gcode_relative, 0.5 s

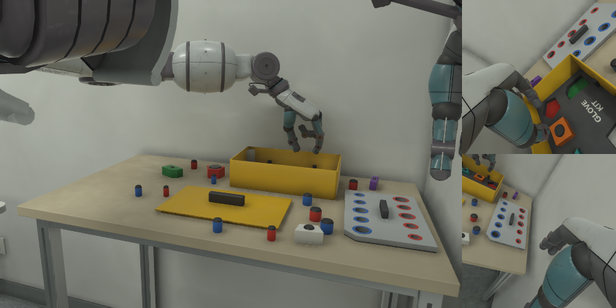R 444 -464 237, 0 0 -100, 100 0 0, 119, tips 21 -14 152, 30 130 154, 6 130 155. L 887 -61 107, 18 1 -98, -22 97 -3, 14, tips 23 -41 153, 28 -97 154, 9 -55 93. Base. Camera -99 -505 351, 79 56 -25, 58 -81 2

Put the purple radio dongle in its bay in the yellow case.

T2 G91 G1 X4.2 Y-9.5 Z2.6 A-0.4 B-0.7 C-0.2 S11.1
T2 M100 (thumb) 0.6 -0.6 0.6
T2 M100 (index) 1.3 0.1 0.0
